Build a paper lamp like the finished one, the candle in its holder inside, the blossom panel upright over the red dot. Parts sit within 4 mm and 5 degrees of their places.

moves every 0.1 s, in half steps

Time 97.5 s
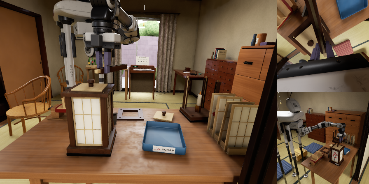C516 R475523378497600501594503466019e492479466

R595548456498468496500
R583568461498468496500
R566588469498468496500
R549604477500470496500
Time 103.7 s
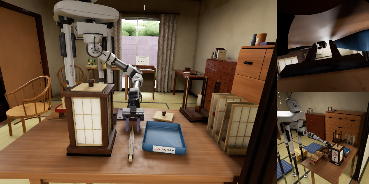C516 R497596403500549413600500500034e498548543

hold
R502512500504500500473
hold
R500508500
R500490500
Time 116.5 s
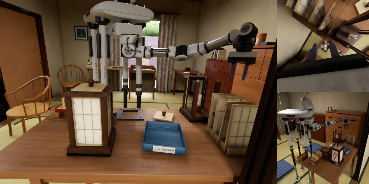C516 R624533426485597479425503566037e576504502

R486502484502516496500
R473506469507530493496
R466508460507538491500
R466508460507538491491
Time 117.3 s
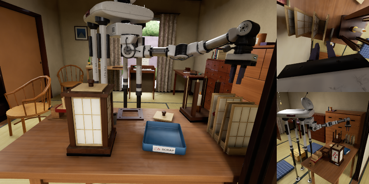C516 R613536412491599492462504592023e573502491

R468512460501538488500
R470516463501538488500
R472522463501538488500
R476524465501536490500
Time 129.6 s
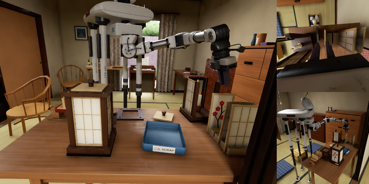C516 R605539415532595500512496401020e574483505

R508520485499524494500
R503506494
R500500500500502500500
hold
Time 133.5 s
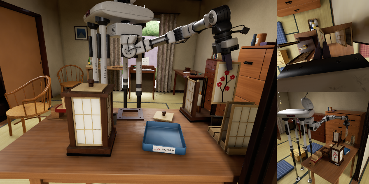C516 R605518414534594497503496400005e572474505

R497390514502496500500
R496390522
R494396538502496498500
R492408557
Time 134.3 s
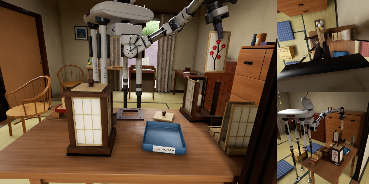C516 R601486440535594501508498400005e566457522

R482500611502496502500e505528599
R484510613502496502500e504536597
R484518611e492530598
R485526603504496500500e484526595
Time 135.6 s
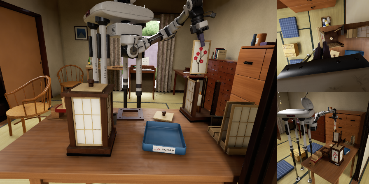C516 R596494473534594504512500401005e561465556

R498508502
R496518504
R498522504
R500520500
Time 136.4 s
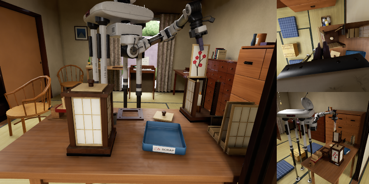C516 R596500473534594504512500401005e562468558

R500512500
R500512500
R500508500
hold
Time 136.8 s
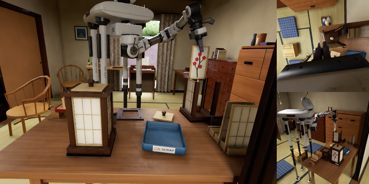C516 R596502473534594504512500401005e562469558

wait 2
R500510500
R500522500
R500538500
R500550500
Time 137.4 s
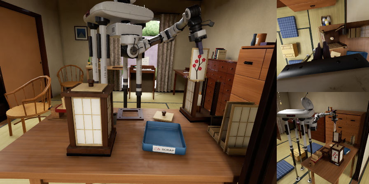C516 R596506473534594504512500401005e563471559

R502562500
R500570500
R500574500
R500574500
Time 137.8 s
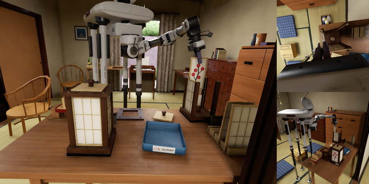C516 R596520473534594504512500401005e564477560

R500574500
R500574500
R500574502
R500574500
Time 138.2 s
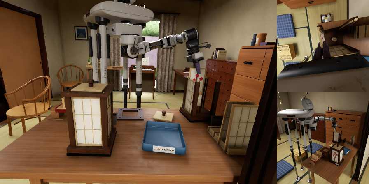C516 R596536473534594504512500401005e566484561

R500572500e508540501
R500568500e508542499
R500548500e504526502
R500526500e502514498
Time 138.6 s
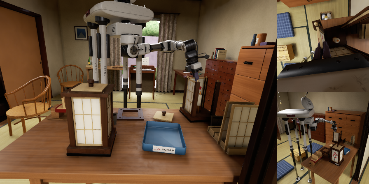C516 R596549473534594504512500401005e567491562

Re500504500
R498506500
hold
hold
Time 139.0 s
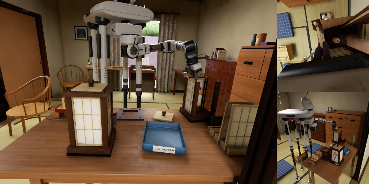C516 R596550473534594504512499401005e567491562

R498506502500500500515
hold
R500506500
hold
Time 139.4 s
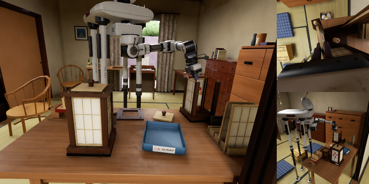C516 R596551473534594503512499401019e567491562

hold
hold
hold
hold
hold
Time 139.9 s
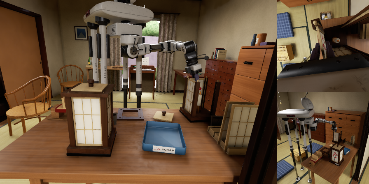C516 R596551473534594504512499401020e567492562

R500476500
R498448500
R496422498
R497412488
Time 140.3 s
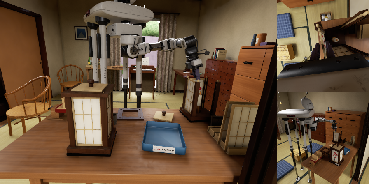C516 R595544473534594504512499401020e566487562

R501436450502502500500
R508470408502504500500
R512494387502504500500
R514502385502504500500e534502387
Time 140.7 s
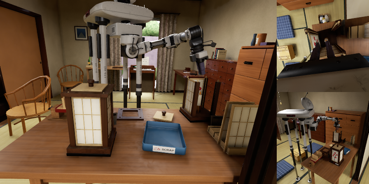C516 R596533458534594504510501400020e571481546

R514504387502504500500
R512506387500504500500
R512508387500506500500
R512508387
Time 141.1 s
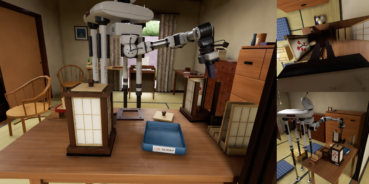C516 R599534434534594504507502400020e575482522

R512510387500504500500
R512512387500504498500
R514514387502506498500
R514514387
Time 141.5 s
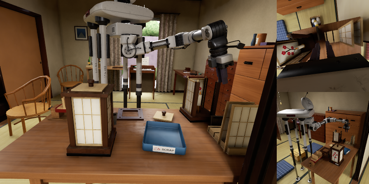C516 R601536410534594505504504400020e573484498

R514518389500504500500
R513520395500504500500
R512524411500504498500
R509526433500504498500
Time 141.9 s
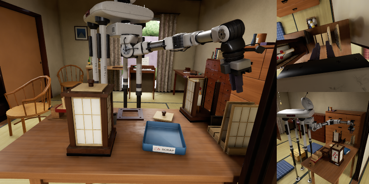C516 R603539391533594505502505400020e564488475

R506518464
R503508488
hold
hold
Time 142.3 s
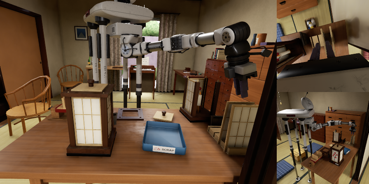C516 R604542384534594505500505400020e561490469

R506526497
R511550495
R508564497
R504562500
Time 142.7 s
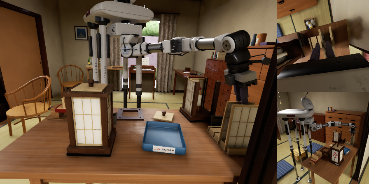C516 R605549384534594505500505400020e561494468

R500550504
R500536504
R500518500
hold
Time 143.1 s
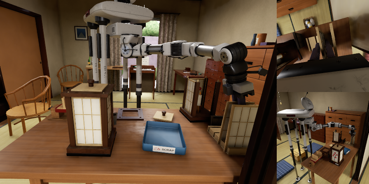C516 R605558384534594504500505400020e561498469

R500500500
R500500502500500502492
hold
R500500500500500500500
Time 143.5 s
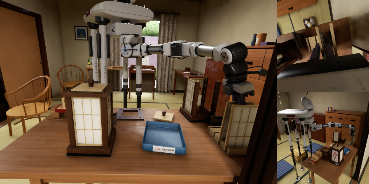C516 R605558384533594504500505400020e562498469

hold
R500500500500500500494
hold
R500500500500500500497
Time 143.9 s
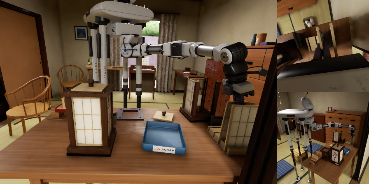C516 R605558384533594504500505400006e562498469

hold
R500496500
R500476498
R500454498
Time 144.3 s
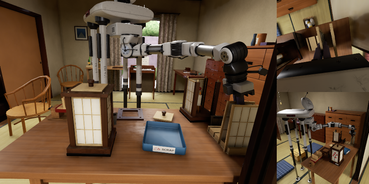C516 R605557384534594504500505400005e561497469

R500440496
R500442496
R500464498
hold
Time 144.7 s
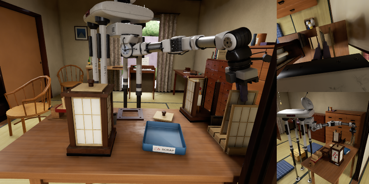C516 R605546383534594504500505400005e560492468

R500500500
hold
R500496502
R499470512500498500500
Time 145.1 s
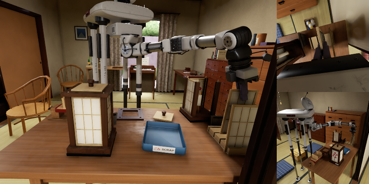C516 R605545384534594504500505400005e560492468

R497442528498496500500e519478530
R495424548498496500500e528466553
R493420564498496500500e531454566
R492422572498494500500e528450575
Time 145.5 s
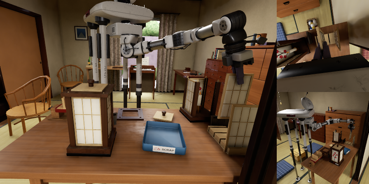C516 R604530394534594504503503400005e565485478

R490424577498494500500e526456577
R489428581500494502500
R491430582500494502500
R491432584498494500500
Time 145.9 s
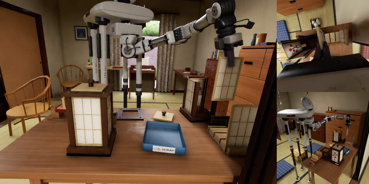C516 R603515411534594504507502400005e570476495

R491434586498494500500
R491436588500494500500
R491438588500494500500
R489442587
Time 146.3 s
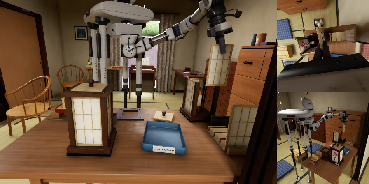C516 R601501429535594504511500401005e571468512

R489446585500498502500
R492462576
R494478560
R496492534
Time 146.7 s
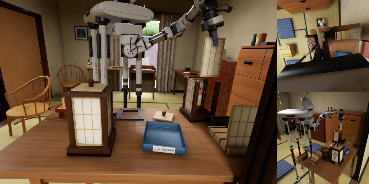C516 R599494443534594504512500401005e569464526

hold
hold
hold
R500506500
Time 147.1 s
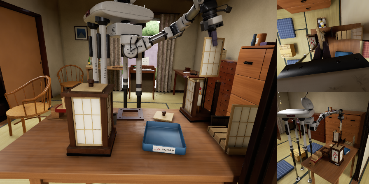C516 R599494444534594504512500401005e569464528

R502512500
R502516500
R502516500
R500516500
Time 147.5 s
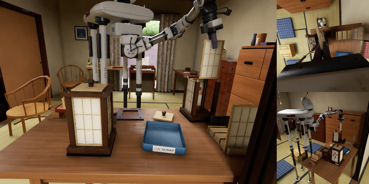C516 R599497444534594504512500401005e570465528

R500518500
R500516500
R500514500
R500510500
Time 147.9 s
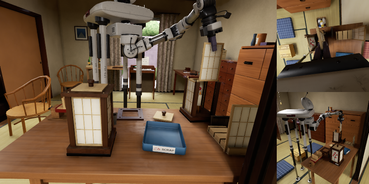C516 R599501444534594504512500401005e570467529

R500510500
R500512500
R500512500
R500508500
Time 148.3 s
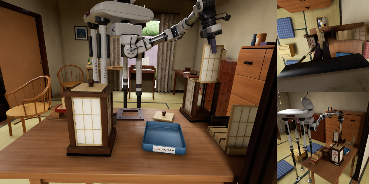C516 R599503444534594504512500401005e570468529

hold
hold
hold
R500508500
R498520502498500498500
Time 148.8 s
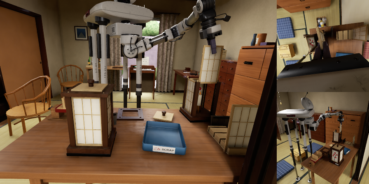C516 R599504444534594504512500401005e571468529

R500538502
R500552502
R500564500e512534505
R500570500e513542505
